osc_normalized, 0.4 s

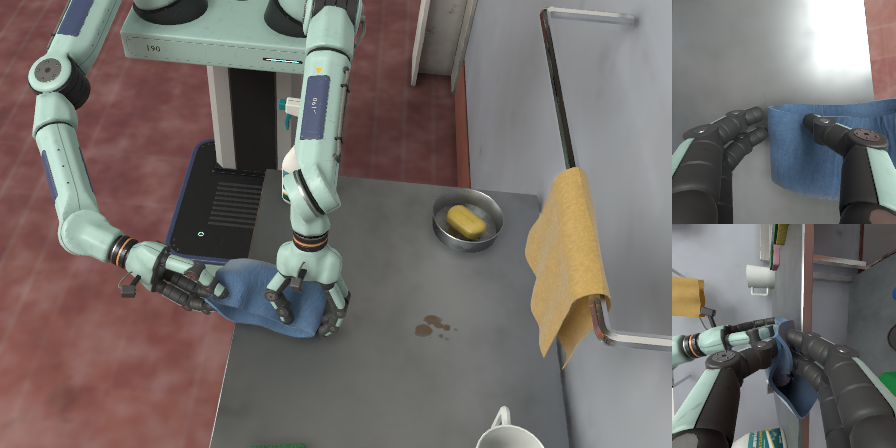R 824 92 915, 28 95 -17, -5 -16 -99, 0, tips 0 -14 177, 15 10 178, -15 9 178. L 855 267 915, 24 2 -97, -12 -99 -5, 49, tips 0 36 177, 15 -35 178, -15 -35 178. Camera 1562 323 2033, -64 -2 -77, -8 100 5

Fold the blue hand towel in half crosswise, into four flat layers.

[0.001, 0.020, -0.001, 0.000, 0.000, 0.000, 1.00, 0.000, 0.000, 0.000, 0.000, 0.000, 0.000, 0.000, 0.000, 0.000, 0.000, 0.000, 0.000, 0.000, 0.000, 0.000, 0.56, 0.000, -0.027, 0.001, 0.000, 0.033, 0.000, 0.000, 0.038, 0.000]
